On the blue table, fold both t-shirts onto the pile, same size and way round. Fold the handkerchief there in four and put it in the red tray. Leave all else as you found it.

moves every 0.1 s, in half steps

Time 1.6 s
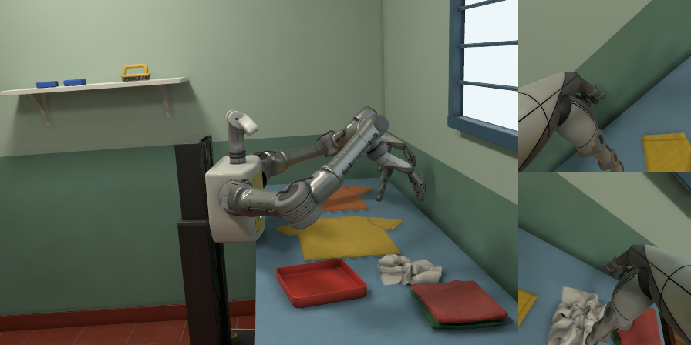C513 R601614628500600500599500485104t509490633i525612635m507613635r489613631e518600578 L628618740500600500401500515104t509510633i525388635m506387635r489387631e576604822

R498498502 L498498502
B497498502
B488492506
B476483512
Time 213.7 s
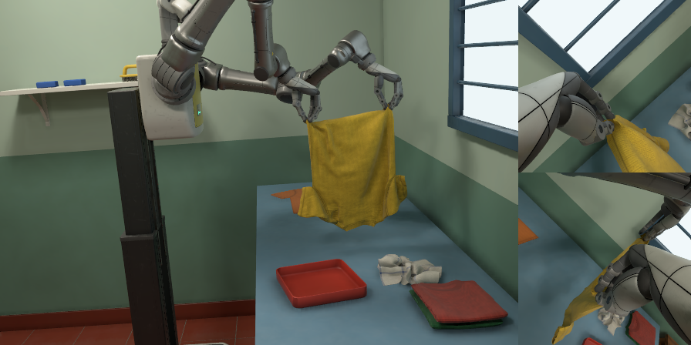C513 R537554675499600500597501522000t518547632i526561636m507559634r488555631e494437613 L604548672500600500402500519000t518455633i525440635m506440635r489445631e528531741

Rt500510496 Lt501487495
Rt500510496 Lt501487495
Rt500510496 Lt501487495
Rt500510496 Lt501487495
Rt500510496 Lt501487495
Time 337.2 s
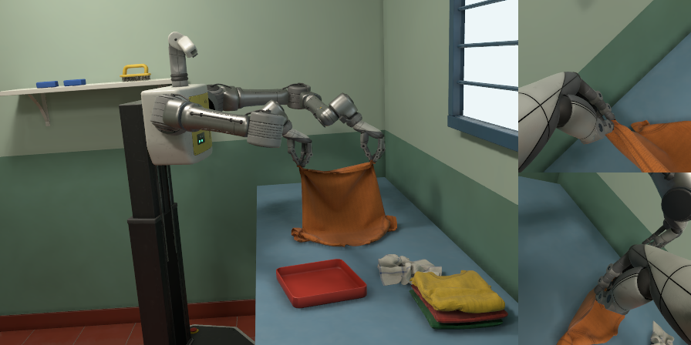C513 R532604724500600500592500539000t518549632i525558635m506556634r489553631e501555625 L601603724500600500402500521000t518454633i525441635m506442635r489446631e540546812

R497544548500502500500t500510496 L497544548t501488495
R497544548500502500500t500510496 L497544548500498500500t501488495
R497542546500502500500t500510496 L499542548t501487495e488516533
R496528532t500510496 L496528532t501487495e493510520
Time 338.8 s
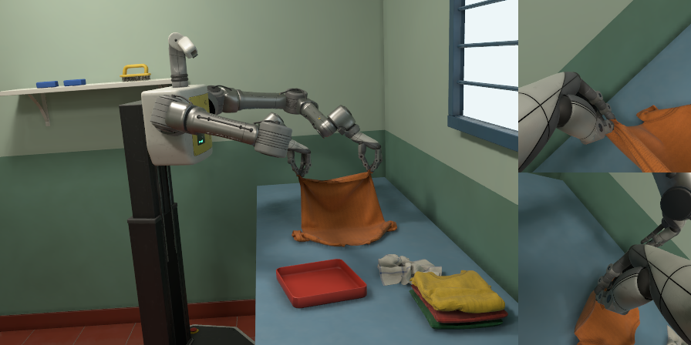C513 R532615735500600500593500537000t518549632i525558635m506556634r489553631e505564637 L602615736500600500402500521000t518454633i525441635m506442635r489446631e537551821

R499518520t500510496 L495518520t501487495
R498536540502504500500t500510496 L496534538500498500500t501487495
R497544548t500510496 L497544548t501488495
R499546550500504500500t500510496 L499546550t501488495
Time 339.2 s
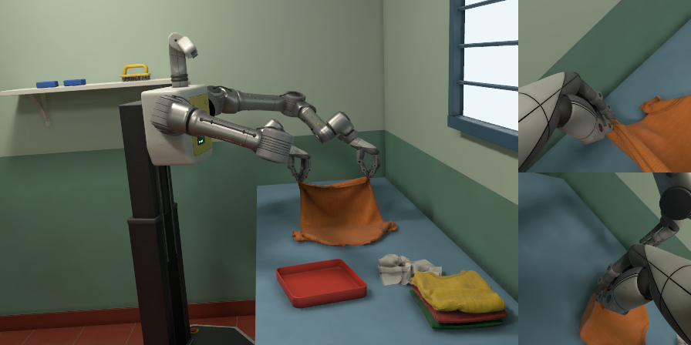C513 R532623744500600500594500535000t518549632i525558635m506556634r489553631e507570644 L601623744499600500402500520000t518454633i525441635m506442635r489446631e534555826

R499546548t500510496 L497546548500498498500t501487495
R497546546500502498500t500510496e503532548 L497544548t501487495
R495546546t500510496e501530546 L497544548t501487495
R497544546502502498500t500510496e499530550 L497544548t501487495
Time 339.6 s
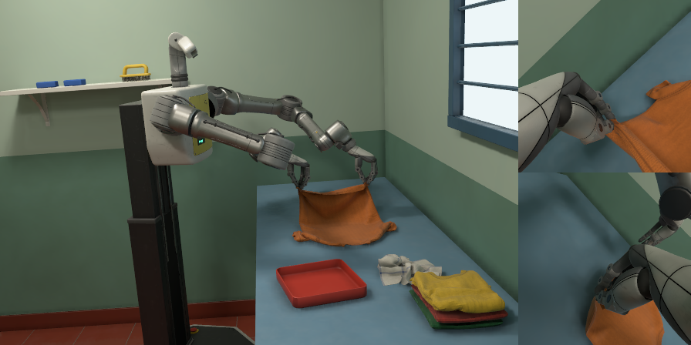C513 R532633754500600500594500534000t518549632i525558635m506556634r489553631e507577655 L601633754500600500402500519000t518454633i525441635m506442635r489446631e530560833

R499544548t500510496 L497544548t501487495
R499542548500502500500t500510496 L497544548500498500500t501487495
R497542548500502500500t500510496 L497544548t501488495
R497540548t500510496 L497540550t501488495e487512519
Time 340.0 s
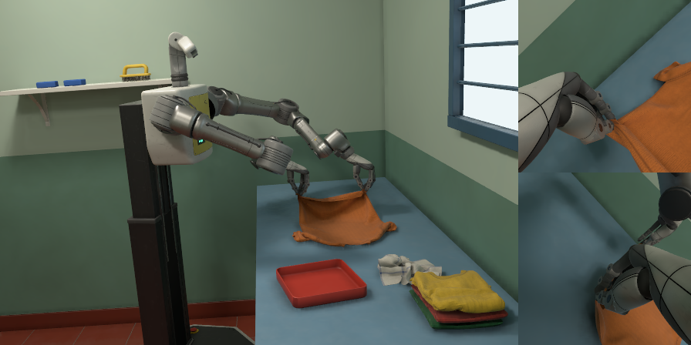C513 R532642765500600500595500532000t518549632i525558635m506556634r489553631e506583666 L601643765500600500402500518000t518454633i525441635m506442635r489446631e526564838

R497540550502502498500t500510496 L497540550t501487495
R497540550502504498500t500510496e493522556 L497538550500498500500t501487495
R499538552t500510496 L497538552t501487495
R499536552t500510496 L499536552t501487495
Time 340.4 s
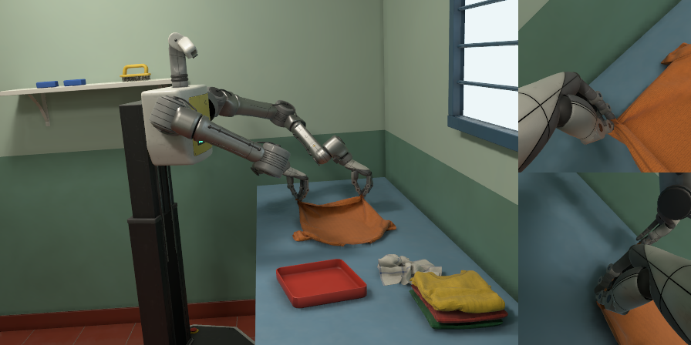C513 R532651776500600500595500530000t518549632i525558635m506556634r489553631e504588678 L601651776500600500401500517000t518454633i525441635m506442635r489446631e522567843

R497536554500500500500t500510496 L497536552500498500500t501487495
R497534554t500510496 L497534556t501487495
R497532554t500510496 L499532556500496498500t501488495
R499532554t500510496e482510561 L499532556t501488495
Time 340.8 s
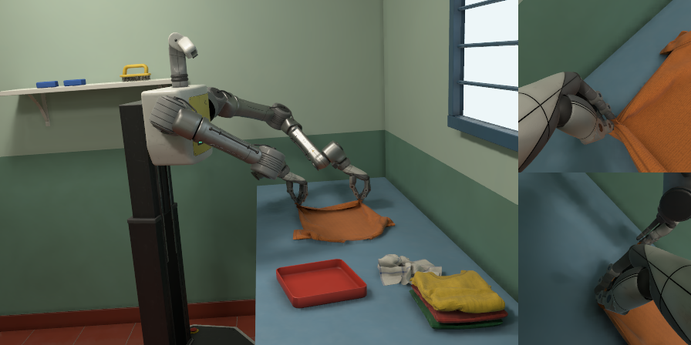C513 R532659788500600500595500530000t518549632i525558635m506556634r489553631e501593690 L601659788500600499401500515000t518454633i525441635m506442635r489446631e518570848

R499528550t500510496e483506557 L497530548t501487495
R498522542t500510496e483506549 L498524542502498500500t501487495
R498516530t500510496 L496518532t501487495
R499510520t500510496 L497508522500498500500t501487495
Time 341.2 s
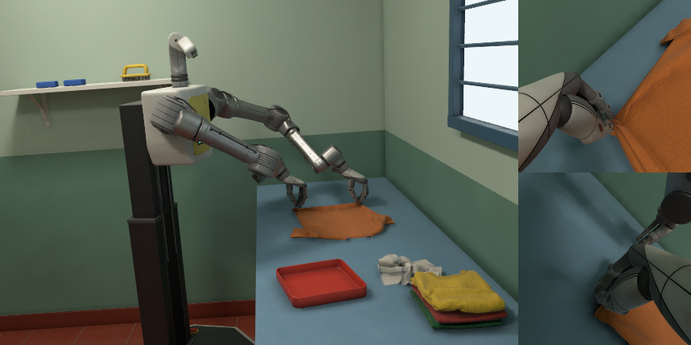C513 R532664796500600500595500530000t518549632i525558635m506554634r489553631e497594701 L600664796500600500401500514000t518454633i525441635m506442635r489446631e515572851

R498504508t500510496 L497502510t501487495
Rt500510496 Lt501487495
Rt500510496r500503500 Lt501488495
Rt500510496 Lt501488495
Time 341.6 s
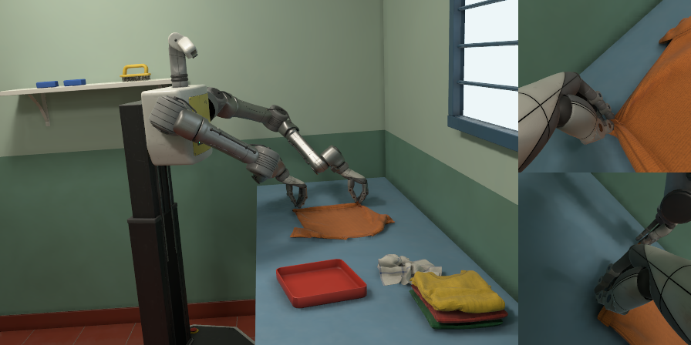C513 R532665797500600500595500530000t518549632i525558635m506554634r489554631e496594702 L600665797500600500401500514000t518454633i525441635m506442635r489446631e514573851

Rt500510496r500502500 Lt501487495
Rt500510496 Lt501487495
Rt501504498i499495498m501500500 Lt501487495
Rt499496501i499499500m501502501 Lt501487495
R498496498t499493501i500502500m501504501r500503501 L498496500t500491496i498507497m500501499r500497501
R498492498t498486502i500509502m500512502r500511501 L498496502t498504499i499497499m500493500r500489501
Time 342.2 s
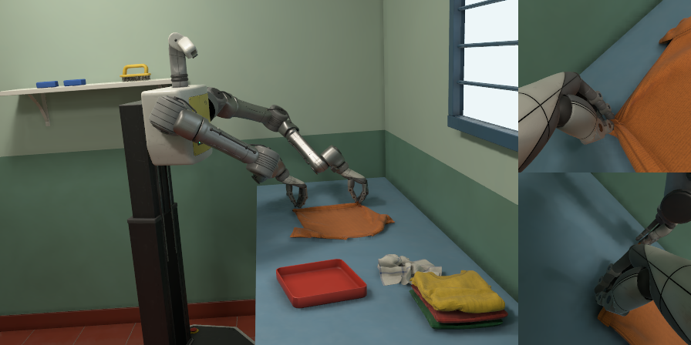C513 R532664797500600500595500530000t518546633i525558635m507556634r489556631e496594702 L600665797500600500401500514000t518454633i525440635m506442635r489446631e514572851

R498488500t497480501i501517501m500517501r500518501 L498494504t497517501i500486500m500484501r500481501
R498488500t497481500i500517500m500516500r500514500 Lt496521502i500483501m500483501r500478500
R496488500t498488500m500511500r500510499 L498494502t497518502i500485501r500486499
R496488498r500507499 L500494502i500494500m500495500
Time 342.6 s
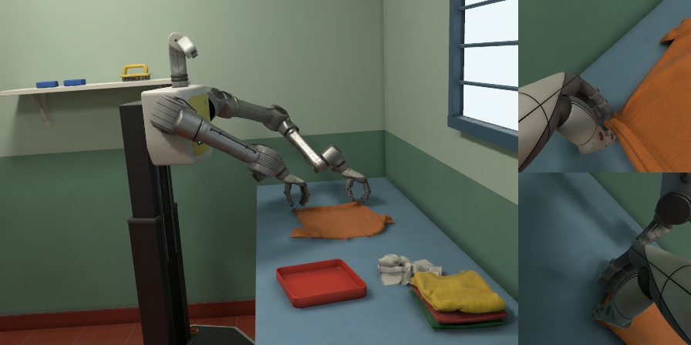C513 R532662797500600500595500530033t514525634i525576635m507574635r488572632e497594702 L600664798500600500401500514032t515473634i525425636m506425635r489424632e514572852

R498488498 L500494502t500503500
R498488498i499500500r500503500 L498494502
R498486498t500501500 L498494504
R498486498i500499500 L498494504
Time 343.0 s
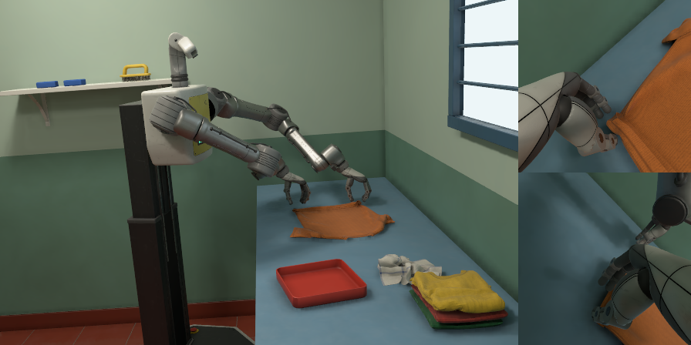C513 R532660797500600500595500530036t514524634i525577635m507576635r488577631e498593701 L601663799500600500401500514036t514476634i525423635m506424635r489423631e514571852

R498488498 L498494502
R498490498t500499500i500501500m500501500 L500494502
R500488492t500498500i500502500m500503500r500502500 L500492502
R503486482500502500500 L500490500500498500500
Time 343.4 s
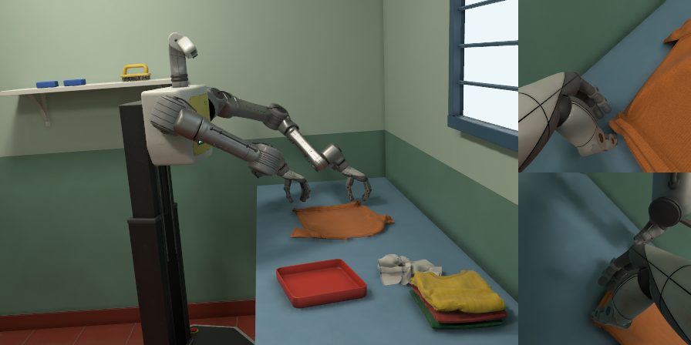C513 R532658797500600500595500530037t514524634i525577635m507577635r488578631e498592701 L601663800500600500401500514036t514476634i525423635m506424635r489423631e514571852

R510480469500506500500e513488477 L500488498500496500500
R515472457500508500500e528466470 L502484498500494500500
R519468445500508500500e535456458 L504480498500494500500
R524464437500510500500e527466448 L506476498502492500500
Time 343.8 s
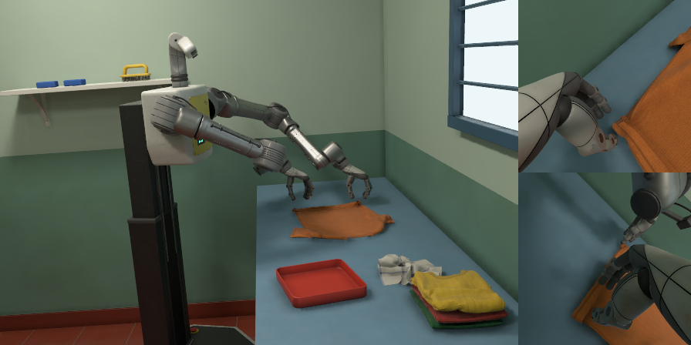C513 R536653788500600500597499526040t514523634i525578635m507579635r488579631e503587693 L602660800500600499400500510036t514476634i525423635m506424635r489423631e514569852

R528464432500510500500e513490445 L504478498502492500500
R530468432500510500500e507498444 L502480498500492498500
R530476432498510502500 L502484498500492498500
R532482432498510502500 L500488500500494500500
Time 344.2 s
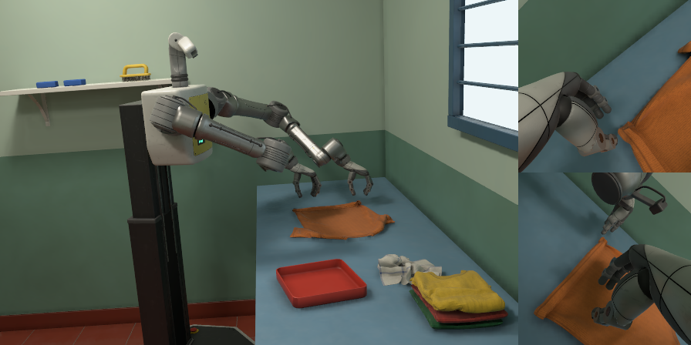C513 R542647774500600500598500518040t514523634i525578635m507579635r488579631e506585681 L603656800500600500400500504036t514476634i525423635m506424635r489423631e515568852

R536486432500512500500 L500492498500496500500
R536486432500512500500 L500492498
R536486432500510500500e505484454 L500492498500496500500
R538486432500510498500 L498492498
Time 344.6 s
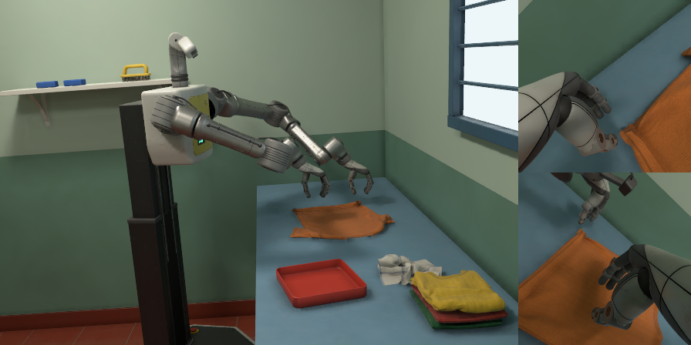C513 R551644760500600500599500510040t514523634i525578635m507579635r488579631e507583670 L604655800500600500400500501036t514476634i525423635m506424635r489423631e515567852

R540486434500510498500 L498492498500496500500
R540488434500510500500 L500492498
R540488434500510500500 L500492498500496500500
R542488434498510500500e502482466 L498492498
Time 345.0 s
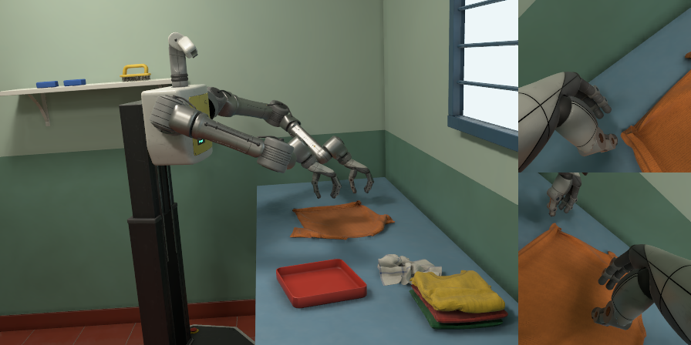C513 R560642747500600501600500503040t514523634i525578635m507579635r488579631e507580660 L604654799500600500400500498036t514476634i525423635m506424635r489423631e516567852

R544490433498510500500e502480466 L498492498502496500500
R546490433500510500500e500484468 L500492498
R546490435500510500500e498486472 L500494496500496500500
R546488435500510500500e497488476 L498494498
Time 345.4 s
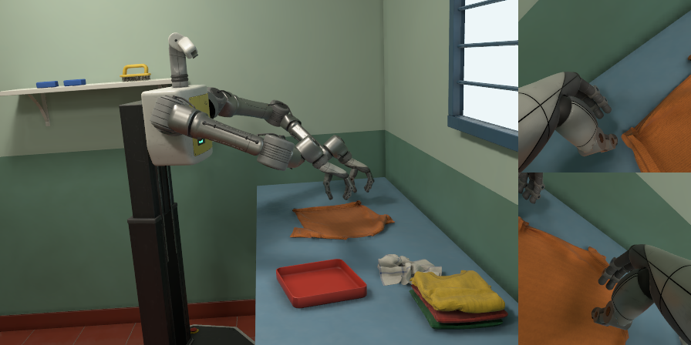C513 R570640733500600500600500496040t514523634i525578635m507579635r488579631e507577653 L605653799500600500400500496036t514476634i525423635m506424635r489423631e516567851

R548490435500510498500e497488478 L498496498500496500500
R550492437500510498500e499488482 L498494498
R552492435500510500500e501488486 L498494498500496498500
R550494435500510500500e501490490
